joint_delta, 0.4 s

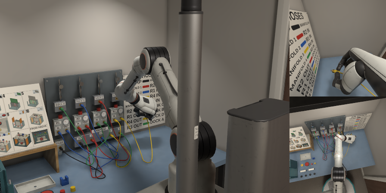R joints 16 45 78 135 -61 -10, 757 -379 156, 50 -28 -82, -49 -87 0, 0, tips 25 52 154, 26 78 156, 9 64 89, -14 61 80, -31 60 72. Torso joints 579. Base. Camera -507 652 689, 75 -61 -25, -63 -77 -1

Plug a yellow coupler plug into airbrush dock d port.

R476383596470638317500t502512495i502488495m500500500r499500500l501500500 B500500500
